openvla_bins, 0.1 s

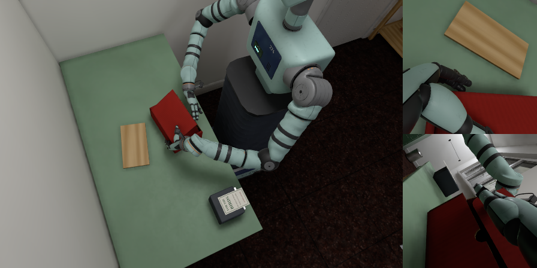R -54 -91 1324, -17 87 46, 28 49 -82, 26, tips 47 87 62, 23 120 81, 4 132 81. L -133 4 1236, -28 -61 74, 55 -73 -40, 77, tips 14 5 105, 18 -84 106, 3 -84 105. Base. Camera 1225, 7 -42 -91

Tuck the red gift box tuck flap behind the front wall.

131 127 133 131 132 126 74 128 128 128 128 128 128 127 127 129 128 128 129 125 121 136 233 128 128 128 128 128 128 128 128 128 128 128 128
